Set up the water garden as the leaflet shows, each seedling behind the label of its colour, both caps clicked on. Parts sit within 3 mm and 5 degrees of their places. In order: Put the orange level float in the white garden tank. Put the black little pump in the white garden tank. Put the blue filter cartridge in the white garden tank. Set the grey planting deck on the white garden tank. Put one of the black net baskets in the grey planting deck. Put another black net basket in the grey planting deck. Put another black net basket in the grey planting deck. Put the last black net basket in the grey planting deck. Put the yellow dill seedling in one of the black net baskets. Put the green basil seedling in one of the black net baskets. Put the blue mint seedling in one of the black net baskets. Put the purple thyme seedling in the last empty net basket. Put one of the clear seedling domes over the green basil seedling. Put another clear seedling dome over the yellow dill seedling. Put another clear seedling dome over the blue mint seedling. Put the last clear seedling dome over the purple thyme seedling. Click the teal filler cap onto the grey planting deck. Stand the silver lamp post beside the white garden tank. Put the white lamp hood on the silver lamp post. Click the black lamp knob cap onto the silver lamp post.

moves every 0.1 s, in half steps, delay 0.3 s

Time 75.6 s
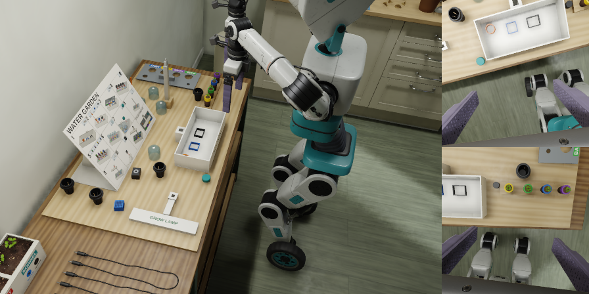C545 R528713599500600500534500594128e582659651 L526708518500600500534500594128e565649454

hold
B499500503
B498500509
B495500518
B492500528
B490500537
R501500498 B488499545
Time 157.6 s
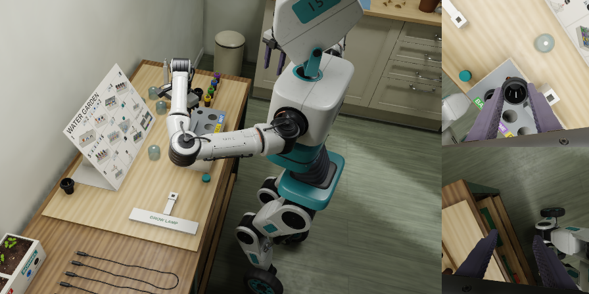C545 R577743618500600500573500431060e645692645 L483743518499600500430500571041e488695446

L562536571501536498500
L548534554502528499500
L527520529502516501500
L508506509
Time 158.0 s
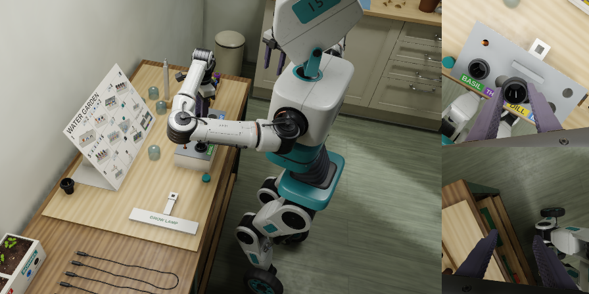C545 R577744618500600500573500431060e645692645 L500747538500600499458501591041e485693466

hold
hold
L500500500
L500504500
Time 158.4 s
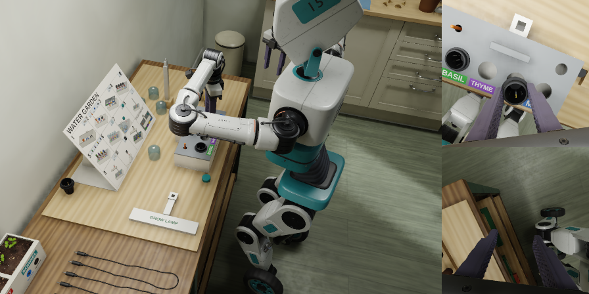C545 R577743618500600500573500431060e645692645 L507752545500600499472501596041e485695474

L500522500502500499500
L498542499
L499548498
L500544500
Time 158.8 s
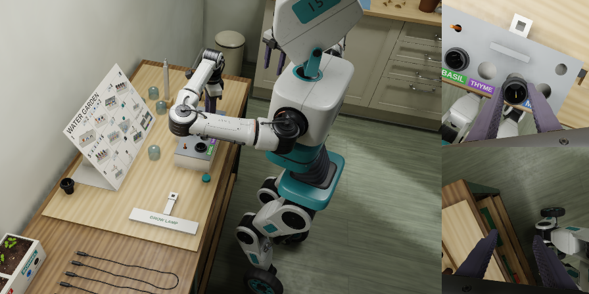C545 R577743618500600500573500431060e645692645 L507752545500600500471500596041e485695474

L500534500
L500526500
hold
L500504500
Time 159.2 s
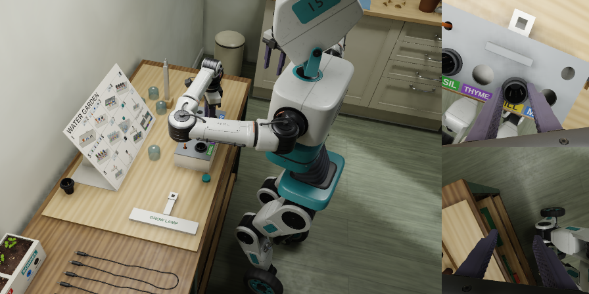C545 R577743618500600500573500431060e645692645 L507762545501600501471500596041e485700473

hold
hold
L500500500500500500517
hold
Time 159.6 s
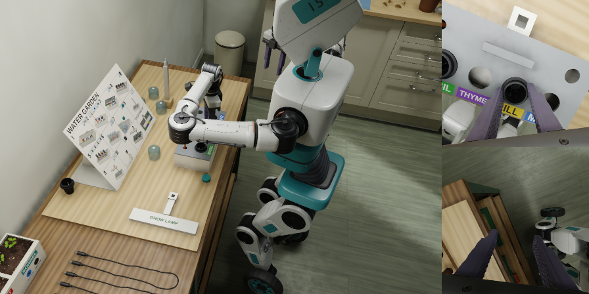C545 R577743618500600500573500431060e645692645 L507765545501600501471500596041e485702473

hold
hold
hold
hold
R463508497500512500518 L500488500
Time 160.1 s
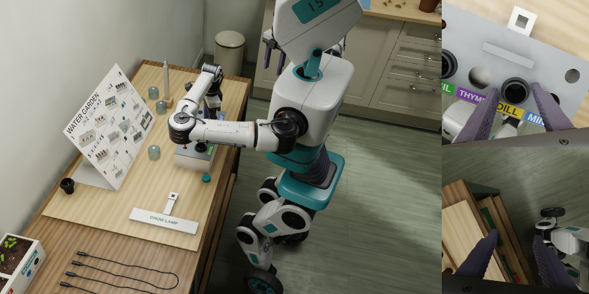C545 R577743618500600500573500431060e645692645 L507765545501600501471500596058e485702473

R424516496500524500500e429450512 L500476494
R399522495500530500500e407440510 L494470465500500500503
R385526493499534502500 L492466431
R380528491499538502500 L491466403
R378528490499538502500 L489470390
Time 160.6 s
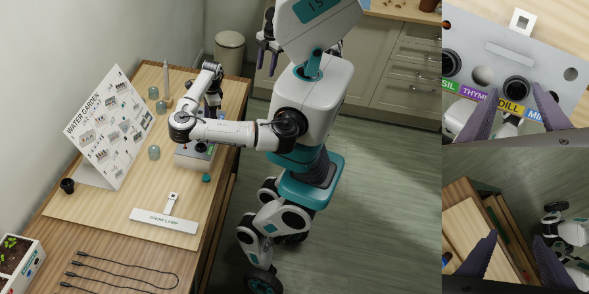C545 R566746618501600500564500423060e638686646 L507762543500600501471500596058e485701472

R378526490501538502500 L488472386498500499500e523488382
R377526492501538502500 L488472386e535484385
R377528492501538502500 L488472386
R377528492499538504500 L488470386
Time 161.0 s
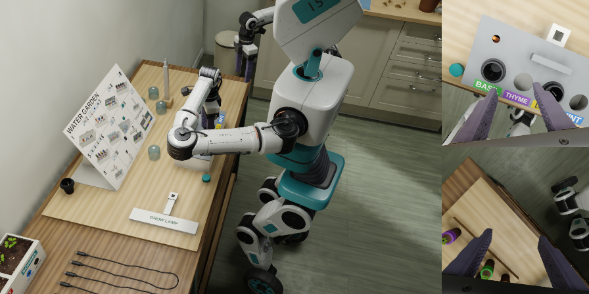C545 R540752616501600500540499408078e612677646 L505755522500600501471499596061e486698452

R378528490499538504500 L488470386
R381530491501538502500 L490472388
R400534493501532502500e415520443 L491476403498500501500
R425534494501522502500e439524454 L493482425
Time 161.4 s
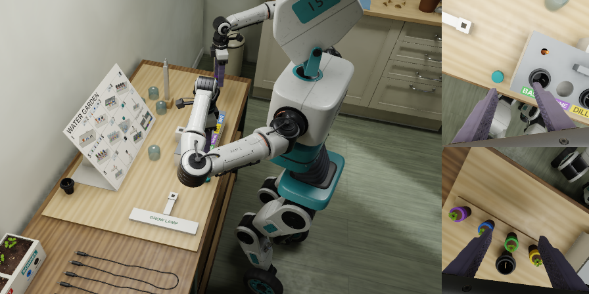C545 R514758615501600499512499401078e587677638 L502748497500600501471499596061e496696426

R458520500501512502500e468520476 L496490459
Re493506494
R498500501
hold
